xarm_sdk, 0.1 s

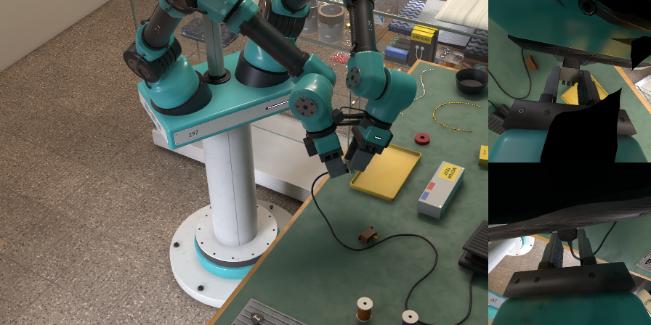R 688 -1 112, 29 18 -94, 92 -34 21, 27. L 702 45 123, 3 -49 -87, -92 33 -22, 32. Camera 1705 -646 1183, -70 29 -66, 43 90 -6
right.set_servo_cartesian([688.0, -0.9, 111.8, 167.2, -15.4, 73.4])
right.set_gripper_position(243)
left.set_servo_cartesian([702.1, 45.3, 123.1, -165.8, -26.0, -115.9])
left.set_gripper_position(292)

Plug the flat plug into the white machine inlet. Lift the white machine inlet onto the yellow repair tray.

right.set_servo_cartesian([690.2, 6.9, 113.0, 166.9, -16.6, 74.0])
right.set_gripper_position(11)
left.set_servo_cartesian([699.0, 36.1, 121.0, -165.9, -27.3, -116.0])
left.set_gripper_position(0)
